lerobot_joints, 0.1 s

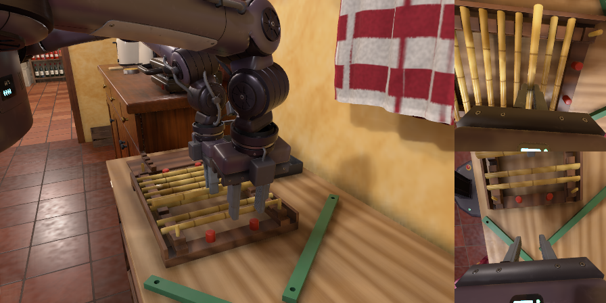R joints 109 49 -116 89 -73 22 30, 528 -260 143, -3 20 -98, 99 17 1, 37. L joints 100 -1 -113 72 -70 15 -6, 510 -40 81, 1 1 -100, 18 -98 0, 13. Torso joints 629. Base. Camera 385 -742 430, 21 91 -35, 97 -24 -3
{"right_j1.pos": 109.5, "right_j2.pos": 48.7, "right_j3.pos": -116.2, "right_j4.pos": 88.5, "right_j5.pos": -72.7, "right_j6.pos": 22.5, "right_j7.pos": 30.3, "right_grip.pos": 34, "left_j1.pos": 99.6, "left_j2.pos": -1.2, "left_j3.pos": -113.4, "left_j4.pos": 72.2, "left_j5.pos": -70.2, "left_j6.pos": 15.5, "left_j7.pos": -5.5, "left_grip.pos": 12, "t1.pos": 629.1, "forward.pos": 0.0, "left.pos": 0.0, "turn_left.pos": 0.0}

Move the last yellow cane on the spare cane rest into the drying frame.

{"right_j1.pos": 109.4, "right_j2.pos": 48.7, "right_j3.pos": -116.2, "right_j4.pos": 88.5, "right_j5.pos": -72.7, "right_j6.pos": 22.5, "right_j7.pos": 30.3, "right_grip.pos": 34, "left_j1.pos": 97.9, "left_j2.pos": -1.5, "left_j3.pos": -114.2, "left_j4.pos": 71.3, "left_j5.pos": -69.0, "left_j6.pos": 14.7, "left_j7.pos": -5.9, "left_grip.pos": 0, "t1.pos": 629.0, "forward.pos": 0.0, "left.pos": 0.0, "turn_left.pos": 0.0}
